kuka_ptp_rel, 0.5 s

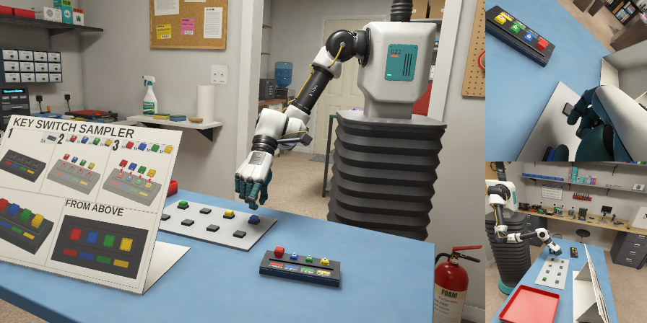R joints 3 28 105 15 -71 22, 461 -391 905, 1 0 -100, 97 -25 1, 16, tips 17 25 107, 17 69 108, 6 43 74, -10 40 66, -21 39 59. Torso joints 430. Base. Camera 1339 -319 1234, -96 -13 -23, -14 99 4

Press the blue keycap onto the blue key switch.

PTP_REL {A1 -3.82, A2 0.59, A3 -0.61, A4 -0.67, A5 4.29, A6 1.61}
GRIP(16.0)
